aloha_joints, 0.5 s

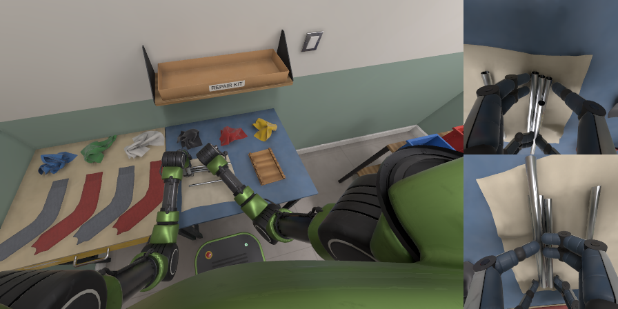R joints -29 9 94 -23 -70 -144, 534 -13 807, 0 0 -100, -100 9 0, 2, tips 0 -10 129, 12 10 130, -12 9 130. L joints -13 4 99 -3 -63 -169, 543 108 800, -1 -8 -100, 100 -6 -1, 34, tips 0 26 145, 12 -25 147, -12 -25 147. Torso joints 613. Base. Camera 100 -16 1604, 51 -12 -85, -23 -97 0
[-0.225, 0.065, 1.734, -0.045, -1.104, -2.942, 0.27, 0.000, 0.026, 0.145, 0.012, -0.025, 0.147, -0.012, -0.025, 0.147, -0.510, 0.156, 1.644, -0.395, -1.217, -2.518, 0.02, 0.000, -0.010, 0.129, 0.012, 0.010, 0.130, -0.012, 0.009, 0.130, 0.613, 0.000, 0.000, 0.000]

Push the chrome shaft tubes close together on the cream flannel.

[-0.225, 0.065, 1.734, -0.045, -1.104, -2.943, 0.28, 0.000, 0.027, 0.145, 0.012, -0.025, 0.147, -0.012, -0.025, 0.147, -0.554, 0.192, 1.586, -0.421, -1.213, -2.467, 0.00, 0.000, -0.008, 0.127, 0.012, 0.007, 0.129, -0.012, 0.006, 0.128, 0.613, 0.000, 0.000, 0.000]
